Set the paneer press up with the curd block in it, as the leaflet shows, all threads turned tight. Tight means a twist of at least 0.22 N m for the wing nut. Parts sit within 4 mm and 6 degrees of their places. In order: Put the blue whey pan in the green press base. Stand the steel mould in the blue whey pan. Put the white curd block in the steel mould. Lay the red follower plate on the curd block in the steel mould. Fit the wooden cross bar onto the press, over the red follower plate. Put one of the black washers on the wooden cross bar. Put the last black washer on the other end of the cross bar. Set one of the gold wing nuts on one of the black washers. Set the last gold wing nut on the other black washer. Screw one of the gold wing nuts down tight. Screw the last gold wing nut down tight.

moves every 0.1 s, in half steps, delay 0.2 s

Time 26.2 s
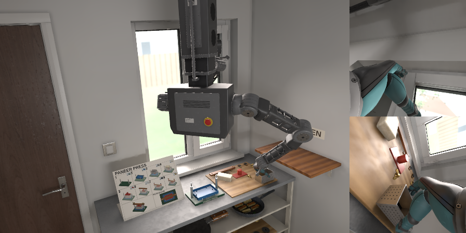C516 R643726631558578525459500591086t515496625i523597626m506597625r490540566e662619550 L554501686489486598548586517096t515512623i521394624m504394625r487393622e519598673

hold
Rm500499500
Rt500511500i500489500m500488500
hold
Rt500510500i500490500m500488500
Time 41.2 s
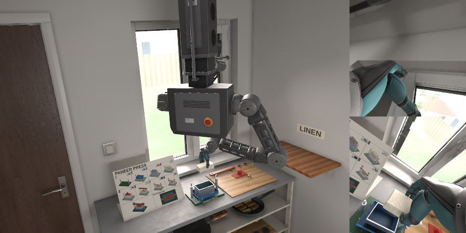C516 R535687601501600500461500592047t515514624i524577625m506577625r490542556e628651542 L554501686489486598548586517096t515512623i521394624m504394625r487393622e519598673

R501580502e503498501
R503566501e500500504
R501548502500500500500e497502503
R499526498
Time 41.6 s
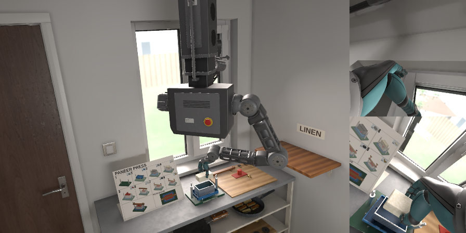C516 R534704600500600500458500591047t515514624i524576625m506577625r490542556e628650541 L554501686489486598548586517096t515512623i521394624m504394625r487393622e519598673

hold
hold
hold
R498504501498498501500
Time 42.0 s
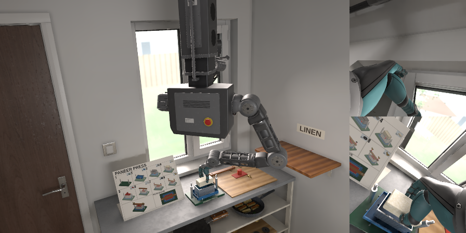C516 R534711600500600500458500591047t515514624i524576625m506577625r490542556e628650541 L554501686489486598548586517096t515512623i521394624m504394625r487393622e519598673

R496510502499496503500
R496512502
R499514498
R499516498
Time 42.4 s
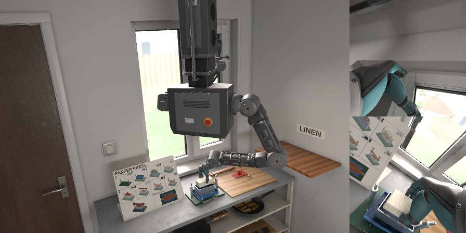C516 R533712600499600500457500590047t515514624i524576625m506577625r490542556e628651542 L554501686489486598548586517096t515512623i521394624m504394625r487393622e519598673

R500516500
R500518500
R500522500
R500514500
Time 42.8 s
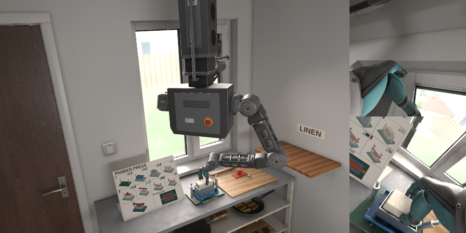C516 R533716600499600500457500590047t515514624i524576625m506577625r490542556e627651542 L554501686489486598548586517096t515512623i521394624m504394625r487393622e519598673

hold
hold
R500500500t500506500i500497500m500497500
Rt500502500i500499500m500499500
Rt500499500i500501500m500501500
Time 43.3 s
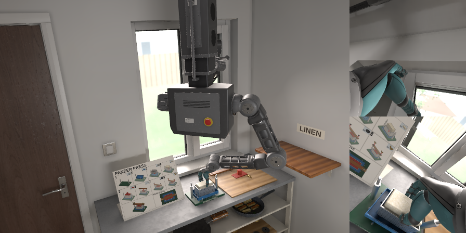C516 R533719600499600500457500590047t515514624i524576625m506577625r490542556e627651541 L554501686489486598548586517096t515512623i521394624m504394625r487393622e519598673

Rt500497500i500503500m500503500
Rt500495500i500505500m500505500
Rt500495500i500508500m500507500r500499504
Ri500506500r500498506
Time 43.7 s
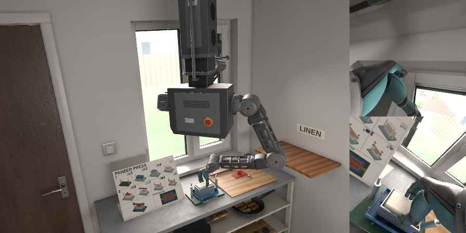C516 R533719600499600500457500590051t515513624i524578626m506578625r490542556e626651541 L554501686489486598548586517096t515512623i521394624m504394625r487393622e519598673

Rr500498507
Rr500499505
Rr500500504
hold
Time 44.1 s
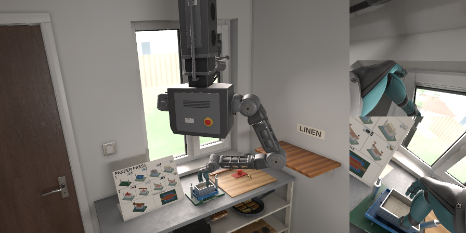C516 R533719600499600500457500590062t515508624i524585626m506585625r490540562e626651541 L554501686489486598548586517096t515512623i521394624m504394625r487393622e519598673

hold
R501476502
R503450503
R518432510502508504500e521488497
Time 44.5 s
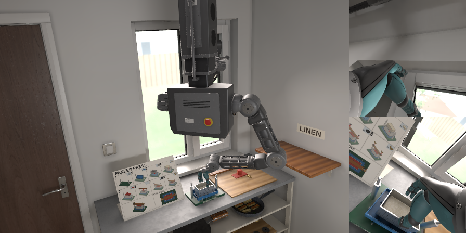C516 R533719600499600500457500590063t515508624i524585626m506585625r490540566e626651541 L554501686489486598548586517096t515512623i521394624m504394625r487393622e519598673

R532426518502518505500e528484489
R549444526504528509500e530480480
R558470531504532514500
R564492535506534513500
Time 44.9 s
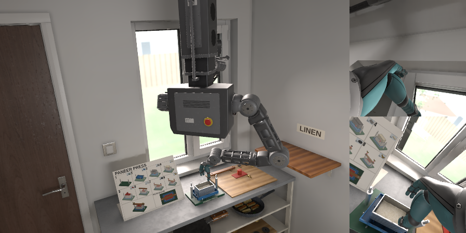C516 R535707601497600501461498592063t515508624i524585626m506585625r490540566e631649540 L554501686489486598548586517096t515512623i521394624m504394625r487393622e519598673

R564504535506536513500
R561510534504536514500
R563510533504536514500
R564510535506536513500
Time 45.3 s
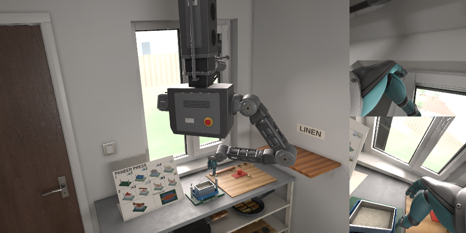C516 R549702609488599507488492599063t515508624i524586626m506585625r490540566e637644534 L554501686489486598548586517096t515512623i521394624m504394625r487393622e519598673

R563510533506536513500e511486486
R563508533506534513500
R562508535506534513500
R561510534506536513500
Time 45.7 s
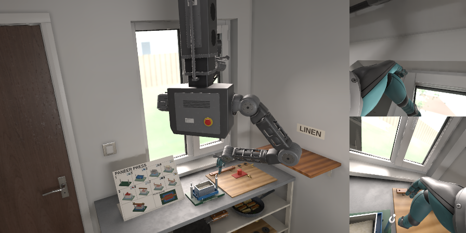C516 R563704617480597514515489598063t515508624i524585626m506585625r490540566e639641530 L554501686489486598548586517096t515512623i521394624m504394625r487393622e519598673

R561510534506536513500
R563510533503536512500
R563510533504536514500
R561508534506536513500e498502501
